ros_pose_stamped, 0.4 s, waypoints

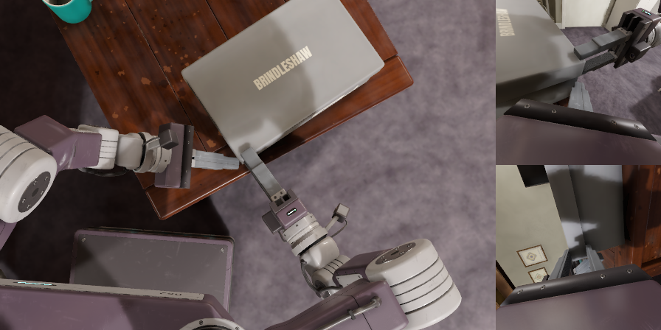R 385 -222 116, 76 62 -18, -15 -11 -98, 35. L 378 -185 73, 1 -82 -57, -100 -2 0, 0. Camera 287 -217 1069, 9 0 -100, 7 -100 1
right_pose: {position: {x: 0.3846, y: -0.2221, z: 0.1161}, orientation: {x: -0.693, y: 0.333, z: -0.274, w: 0.577}}
right_gripper: {position: 0.0351}
left_pose: {position: {x: 0.3782, y: -0.1849, z: 0.0733}, orientation: {x: 0.631, y: -0.622, z: 0.330, w: 0.324}}
left_gripper: {position: 0.0000}

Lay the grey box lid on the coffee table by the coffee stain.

right_pose: {position: {x: 0.3922, y: -0.2027, z: 0.1751}, orientation: {x: -0.691, y: 0.331, z: -0.280, w: 0.579}}
right_gripper: {position: 0.0003}
left_pose: {position: {x: 0.3684, y: -0.1068, z: 0.1042}, orientation: {x: 0.631, y: -0.620, z: 0.322, w: 0.338}}
